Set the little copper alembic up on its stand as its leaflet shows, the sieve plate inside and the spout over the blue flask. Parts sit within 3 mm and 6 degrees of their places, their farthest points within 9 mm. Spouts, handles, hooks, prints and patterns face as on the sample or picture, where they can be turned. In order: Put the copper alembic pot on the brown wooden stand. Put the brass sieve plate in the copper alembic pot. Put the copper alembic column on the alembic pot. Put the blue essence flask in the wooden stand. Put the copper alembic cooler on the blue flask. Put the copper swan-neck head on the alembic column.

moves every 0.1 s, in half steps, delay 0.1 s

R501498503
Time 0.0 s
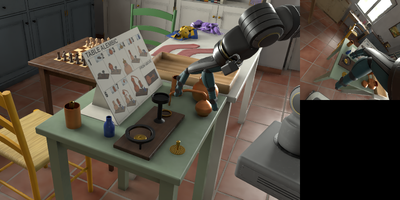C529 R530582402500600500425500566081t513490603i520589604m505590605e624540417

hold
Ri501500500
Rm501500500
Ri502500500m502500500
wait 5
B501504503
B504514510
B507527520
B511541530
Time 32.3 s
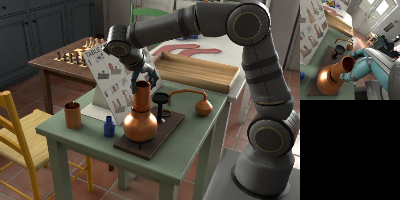C529 R498608464491599512578499562048t512510605i520571605m505571605e555541415

R500530500
R502526501
hold
hold
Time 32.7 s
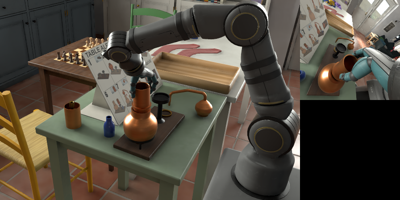C529 R498611464491599512578499562048t513510605i520571605m505571605e554541415

R501508503
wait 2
R502496501
R502486501
R502478501t499517498
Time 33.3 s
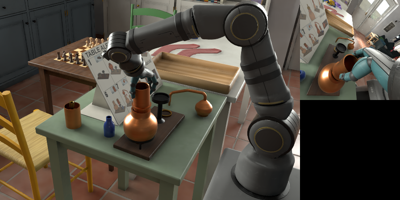C529 R498611464491599512578499562048t514510605i520571605m505571605e554542415

R501474503
R502476501
hold
hold
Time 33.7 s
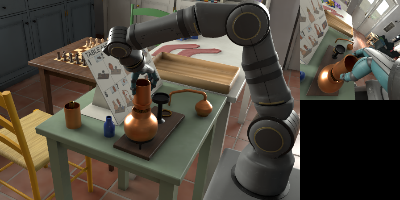C529 R498608464491599512578500562048t512510605i520571605m505572605e555541415

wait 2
R498502503495500504500
R498506503491500506500
R498510503
R499512502
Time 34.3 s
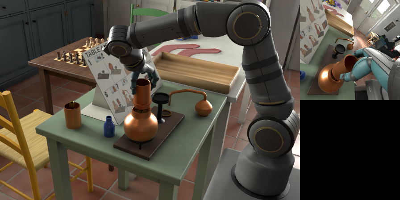C529 R498608464489599510578502562048t512510605i520571605m505572605e555541415

R499518502
R501524503
R502528501
R502528501
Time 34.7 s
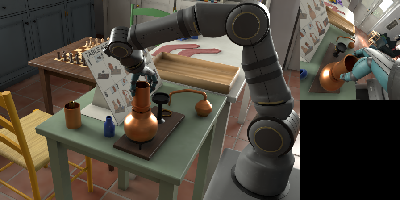C529 R498611464488599508578504562048t512510605i520571605m505572605e555541416

R500522500
hold
hold
hold
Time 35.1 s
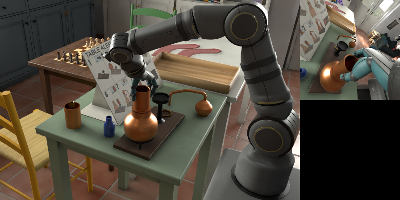C529 R498614464488599508578504562048t512511605i520571605m505572605e554542416

hold
Rt501508499i500496500m500495499
Rt499500500i500499500m500499500
R499500502t500499500i500501500m500501500
R500496500t500499500i500502500m500502500
R500490500t500498500i500503500m500502500
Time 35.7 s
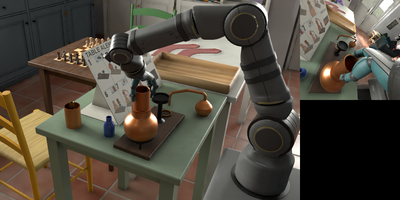C529 R498615464488599508578504562051t511509605i520572605m505573605e554542416

R503480499t500497500i500503500m500503500
R506462499t500490500i500508500m500508500
R503448502498498499500t501486500i500512500m500513500
R488444519497490498500i500509500m500509500
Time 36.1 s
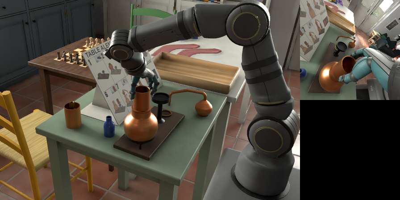C529 R498611464488599508578504562064t511502605i520579606m505579605e555541415

R468454539494482494500
R439486558492470490500
R416518567490460486500
R403552566488450482500
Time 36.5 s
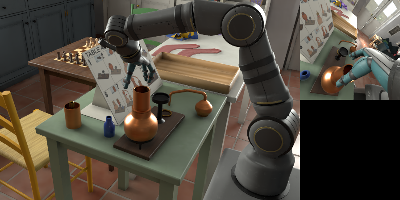C529 R493605469491600504571504570080t512493604i520586606m505586605e553542417

R400574559489446481500
R403592547490444479500
R411606535492444478500e425590542
R423616517494446480500
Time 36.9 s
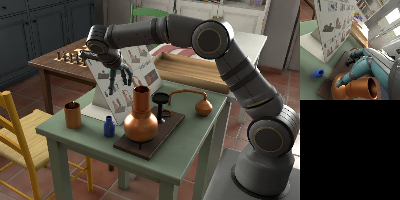C529 R478616478502600496549502587080t512493604i520585606m505586605e540554425

R435622501496450481500
R455610488496460483500
R471590482498470489500
R487556487499482494500
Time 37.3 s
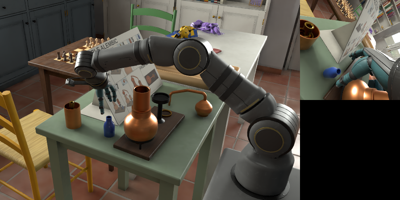C529 R468634478515599496525501597080t512493604i520585606m505586605e530567429

R494530491
R499510497
hold
hold
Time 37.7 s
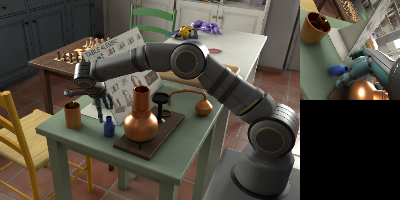C529 R467640477516599496519501598080t512493604i520585606m505586605e528569429

hold
R507528500t500506500i500496500m500495500
R514556500t500511500i500490500m500489500
R517576499501500498500t500511500i500490500m500488500
R516574498t500510500i500491500m500488500
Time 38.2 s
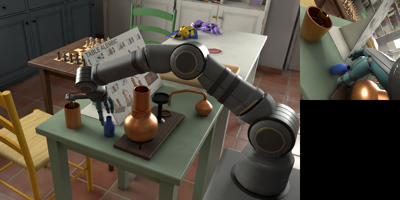C529 R468644477516599496519501598064t513501605i520578606m505578605e528569429

R510554499t500511500i500490500m500488500
Rt500511500i500490500m500488500
Rt500510500i500491500m500495500
Rt500503500m500495500
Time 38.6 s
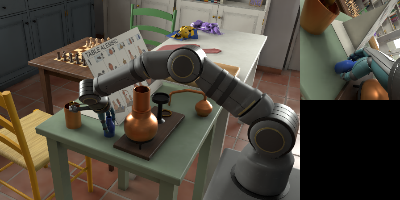C529 R470653476517598497519500598039t513514605i520566606m505564605e527572430

Rt500498500m500499500
R500496500t501512497i499492498m500493498
R500480500t502526493i499487497m500488496
R500458500t503530490i498486496m500487495
R502438504499502502500t502524493i499488497m500489496
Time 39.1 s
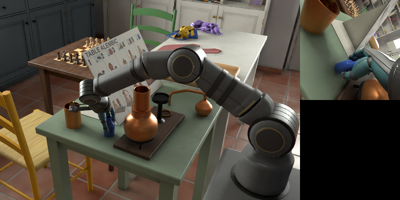C529 R470652476517598497519500598033t513516604i520562605m505561605e527572430

R507430512499506502500t502522494i499487497m499489497
R524434537494518501500t501518496i499489498m499490498e523484520
R546444565491530503500t501514497i499491498m500492498
R570458588487542506500t501511498i499493499m500494499
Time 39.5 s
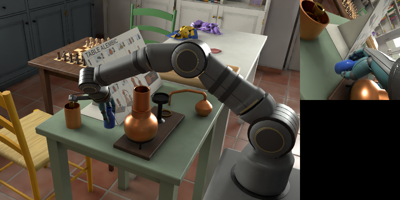C529 R471643478516599496522501597032t513517604i521562605m505561605e529568430

R587474598484552506500t501508499i499494499m500496499
R597486600482558510500t501506499i499496499m500497499
R603496599481564511500t500506499
R609504596482566512500t500506499
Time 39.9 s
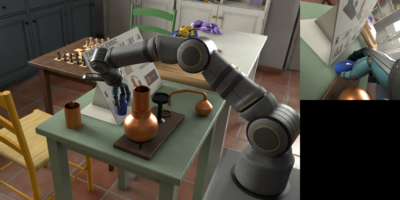C529 R482637492510598484546509588033t513515605i520562605m505561605e534569438

R612508591484568514500t500510498i499495499m500496499
R619514581486566515500t501514497i499493499m500494498
R623518572486564517500t501516497m500493498
R628524552489560517500t501516497i499492499
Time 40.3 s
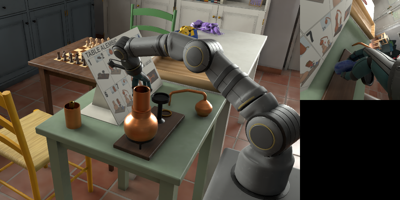C529 R499638507495596474573522564033t513516604i520562605m505561605e540573447

R625528531492554516500e580468528
R608526503494544513500t501514497
R581522481496532509500t501513498
R548514476t501512498i499493499m500494499
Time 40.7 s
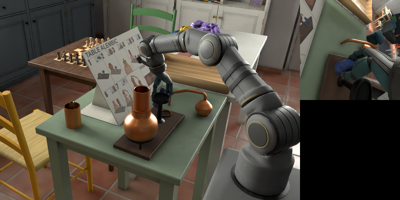C529 R518643513478594473587532538033t513516604i520562605m505561605e552569452

Rt501511498
R509502494500504500500i499494499m500495499
R501500498500502500500t500510498
Rt500509499i500495499m500496499
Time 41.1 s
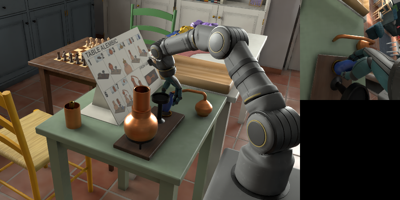C529 R524644510473593474589534530033t513516604i520562606m505561606e556564451

hold
Rt500508499
hold
hold
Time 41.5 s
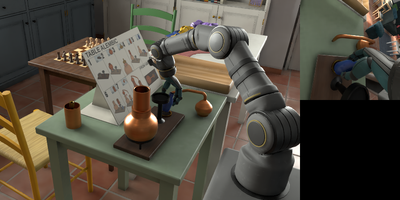C529 R524644510473593474589534530033t512515605i521561605m505561606e556564451

R499498497
hold
hold
hold
Rt501508499i499496500
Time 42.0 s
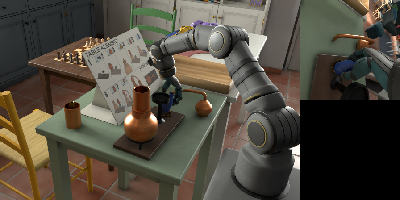C529 R524644510473593474589534530033t512515605i521561605m505561606e556564451

hold
R502506501i499496499
R503516502498498499500t501507499m500497499
R505520503497498498500t501506499i499497499
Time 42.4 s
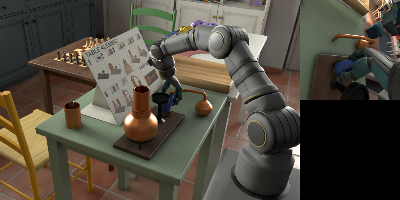C529 R524645510473593474589534530034t513515605i520562606m505561606e556564451

R509516504498498496500t501507499
R508510503502500489500t501511498i499495499m500496498
R502504501508500477500t500513498i500494499m500495498
R492504497512500467500t500514497i500493499m500494498
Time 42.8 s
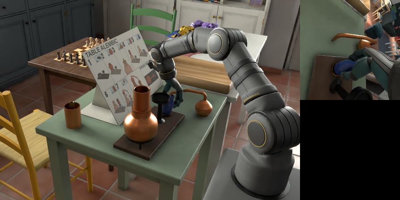C529 R526647510476593473590532530033t513515604i520562605m505561605e556566452

R484504495514500459500t501515497
R481506493514500459500t501514498
R480508494512500463500
R483506494509500470500
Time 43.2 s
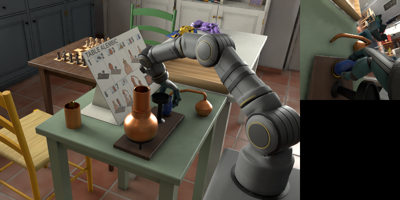C529 R524648510496598480594510532033t512515604i521561605m505560605e548570451

Rt501512498i499495499m500495499
Rt501511498m500496499
R498500499t501509498i499496499
Rt501508499m500496499
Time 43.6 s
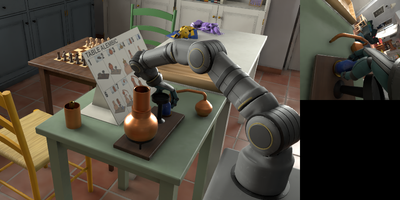C529 R522649509506598484595500532033t513515605i520561605m505561605e543574450

hold
Ri499496500m500497499
Rt500503500i500499500m500499500
R499498502t500499500i500501500m500501500
Rt500499500i500501500m500501500
R499496502t500498500i500502500m500502500
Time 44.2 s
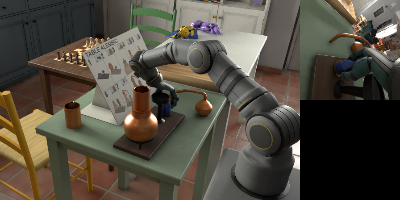C529 R522649509506598484595500532035t513514605i520562606m505561605e543574450

R499488502t500498500i500503500m500503500
R501476503t500495500i500506500m500507500
R497452508t500490500i500511500m500511500
R497428512t500486500i500514500m500515500
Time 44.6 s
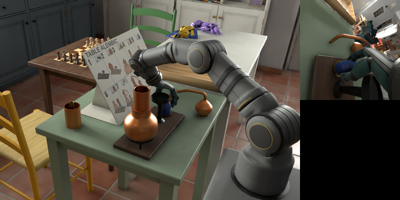C529 R522647510506598483595500532042t513511605i520566606m505565605e543574450

R496408514t500483500i500517500m500517500
R492402512t500485498i500512499m500516499
R482410498502496501500i500509498
R466422483503490502500m500505500
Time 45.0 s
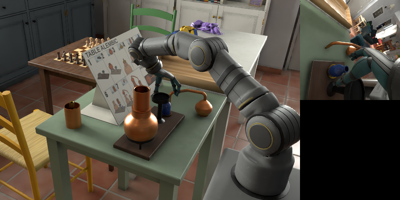C529 R522635512506598484595500532079t512493604i520586605m505585606e543572449

R439430461509480504500
R415436443513472506500
R397440434516466508500e487452446
R388446430518462509500e486460448
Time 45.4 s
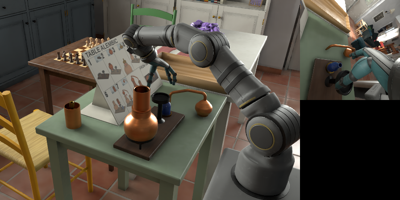C529 R514623507505599488592500540081t512489603i520588605m506590605e542566444

R382452431519458512500
R378460431519454512500
R376468434519452515500
R373474439518452516500
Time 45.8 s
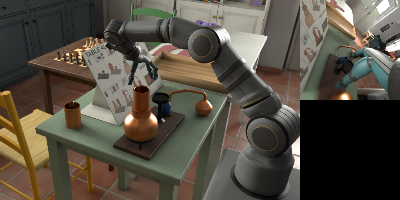C529 R496615497501600499581500559081t512489603i520588605m506590605e540560435

R369482444517452518500
R366492450516452520500
R366508457513452520500
R367522467513452520500
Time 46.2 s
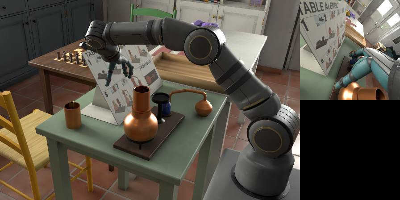C529 R475612487491599507562500578081t512489603i520588605m506590605e536560429

R372544482510454521500
R378562498510456521500
R392582516508458522500
R408594529506462520500
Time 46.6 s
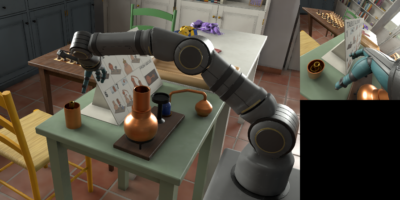C529 R454617483479597510540500592081t512489603i520588605m506590605e529566427

R433592538504470517500
R455580537504478512500
R477552528
R489528517
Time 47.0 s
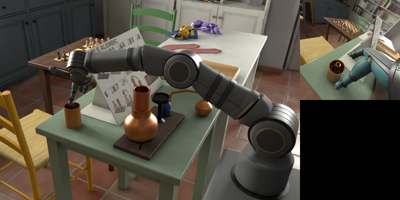C529 R440631487468595507523500597081t512489603i520588605m506590605e524577430

R497510508501498503500
hold
hold
hold
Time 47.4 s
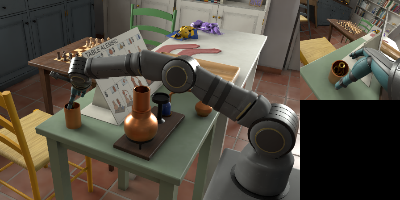C529 R439635489466594507520500598081t512489603i520588605m506590605e524579431

hold
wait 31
R492522502t500508502i500497501m500497500
R484544502t500513502i500492501m500492500
R479560503t500516501i500489500m500489500
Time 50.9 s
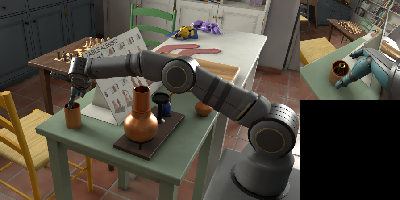C529 R438636489466594507520500598081t513493604i520586605m506588605e524580431

R479558503t500512500m500489500
R486540503t500509499i500496498m500488499
R493522503500498500500t500504500i500494499m500494500
Ri500495500m500495500
